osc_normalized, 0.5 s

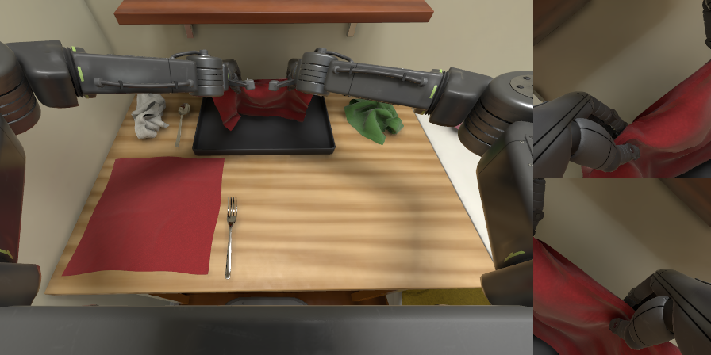R 670 -66 999, 33 8 -94, 94 3 33, 0, tips 14 38 102, 16 51 106, 3 49 105, -11 44 102, -23 44 92. L 669 81 998, 33 -14 -94, -94 -1 -33, 2, tips 16 -32 105, 20 -48 105, 4 -45 105, -11 -46 103, -23 -44 92. Base. Head 0 57. Camera 125 0 1391, 54 0 -84, 0 -100 0

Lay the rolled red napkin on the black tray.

[0.335, 0.001, -0.043, -0.005, -0.146, -0.004, 1.00, 0.000, 0.000, 0.000, 0.000, 0.000, 0.000, 0.000, 0.000, 0.000, 0.000, 0.000, 0.000, 0.000, 0.000, 0.000, 0.336, 0.007, -0.046, 0.010, -0.148, -0.009, 1.00, 0.000, 0.000, 0.000, 0.000, 0.000, 0.000, 0.000, 0.000, 0.000, 0.000, 0.000, 0.000, 0.000, 0.000, 0.000, 0.000, 0.000, 0.000, 0.000, 0.000]
